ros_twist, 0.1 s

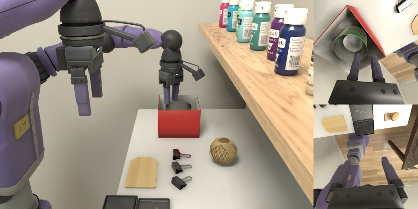R 324 -186 275, 0 0 -100, 0 -100 0, 68. L 460 189 122, 0 0 -100, -71 -71 0, 24. Camera 457 -605 445, -5 92 -40, 100 4 -2

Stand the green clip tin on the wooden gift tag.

right_twist: {linear: {x: -0.009, y: 0.001, z: 0.005}, angular: {x: 0.00, y: 0.00, z: 0.00}}
right_gripper: {position: 0.068}
left_twist: {linear: {x: -0.013, y: 0.002, z: 0.000}, angular: {x: 0.00, y: 0.00, z: 0.00}}
left_gripper: {position: 0.024}
